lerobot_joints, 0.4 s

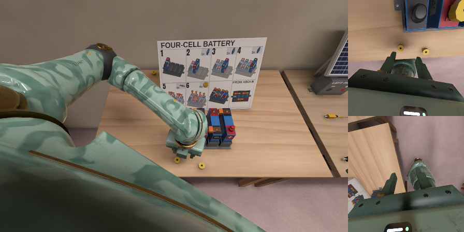R joints 98 70 -108 115 -122 91 -105, 394 -343 228, 1 0 -100, -83 -56 -1, 52. L joints 66 32 -103 126 86 -100 144, 269 97 110, 0 0 -100, 24 -97 0, 52. Torso joints 424. Base. Camera 99 35 646, 45 27 -85, 52 -86 0
{"right_j1.pos": 97.7, "right_j2.pos": 69.7, "right_j3.pos": -107.9, "right_j4.pos": 115.5, "right_j5.pos": -122.1, "right_j6.pos": 91.2, "right_j7.pos": -104.7, "right_grip.pos": 47, "left_j1.pos": 66.4, "left_j2.pos": 31.6, "left_j3.pos": -102.8, "left_j4.pos": 125.8, "left_j5.pos": 86.0, "left_j6.pos": -100.1, "left_j7.pos": 143.9, "left_grip.pos": 47, "t1.pos": 423.5, "forward.pos": 0.0, "left.pos": 0.0, "turn_left.pos": 0.0}

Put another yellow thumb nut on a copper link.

{"right_j1.pos": 97.7, "right_j2.pos": 69.7, "right_j3.pos": -107.9, "right_j4.pos": 115.4, "right_j5.pos": -122.1, "right_j6.pos": 91.1, "right_j7.pos": -104.7, "right_grip.pos": 47, "left_j1.pos": 57.8, "left_j2.pos": 32.7, "left_j3.pos": -104.3, "left_j4.pos": 120.4, "left_j5.pos": 75.0, "left_j6.pos": -95.2, "left_j7.pos": 157.5, "left_grip.pos": 48, "t1.pos": 423.6, "forward.pos": 0.0, "left.pos": -0.1, "turn_left.pos": 0.0}
